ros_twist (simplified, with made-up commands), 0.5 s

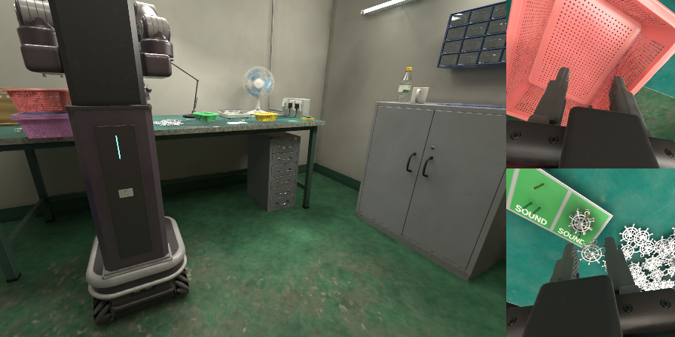R 498 -112 821, -3 1 -100, 66 -75 -3, 34. L 326 245 1014, -1 0 -100, 19 -98 0, 50. Base. Camera -1108 -65 963, 84 -43 -32, -45 -89 2

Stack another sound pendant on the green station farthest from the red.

right_twist: {linear: {x: 0.009, y: 0.039, z: -0.016}, angular: {x: -0.05, y: -0.04, z: -0.59}}
right_gripper: {position: 0.028}
left_twist: {linear: {x: 0.000, y: 0.001, z: 0.000}, angular: {x: 0.00, y: 0.00, z: 0.00}}
left_gripper: {position: 0.050}
cmd_vel: {linear: {x: 0.000, y: 0.000}, angular: {z: 0.000}}
